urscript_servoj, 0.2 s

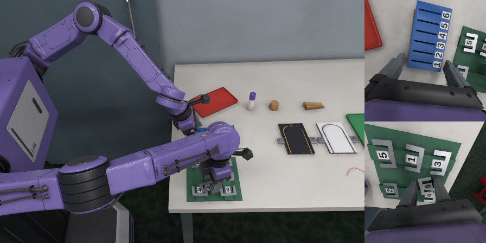R joints 105 14 50 54 100 91 -10, 628 -159 22, -8 -1 -100, 21 -98 0, 40. L joints 122 2 38 82 99 46 52, 621 33 31, 42 -3 -91, -6 -100 0, 94. Torso joints 647. Camera 511 -571 746, 6 69 -72, 99 -13 -4
servoj([1.8381, 0.2399, 0.8697, 0.9472, 1.7423, 1.5832, -0.1783]) # right
rq_move(145) # right
servoj([2.1313, 0.0338, 0.6651, 1.4398, 1.7233, 0.8025, 0.9148]) # left
rq_move(0) # left
set_torso([0.647])

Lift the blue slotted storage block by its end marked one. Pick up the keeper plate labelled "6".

servoj([1.8259, 0.2388, 0.8703, 0.9440, 1.7410, 1.5709, -0.1734]) # right
servoj([2.1110, 0.0277, 0.6607, 1.4201, 1.7183, 0.7932, 0.9161]) # left
